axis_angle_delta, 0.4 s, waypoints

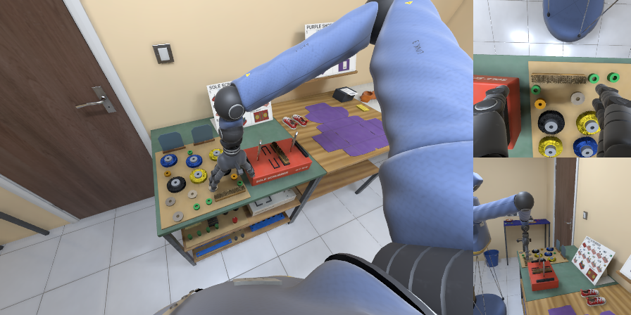R 539 -87 869, 0 0 -100, -13 99 0, 152, tips 0 -92 176, 15 91 178, -15 91 178. Head -12 47. Camera 134 -21 1452, 67 -14 -73, -21 -98 0

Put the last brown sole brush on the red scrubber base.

position: -1.1 2.4 -3.7; rotation: 0.01 0.00 1.00 3.0; thumb: 0.0 0.0 0.0; index: 0.0 0.0 -0.1; middle: 0.0 0.0 0.0
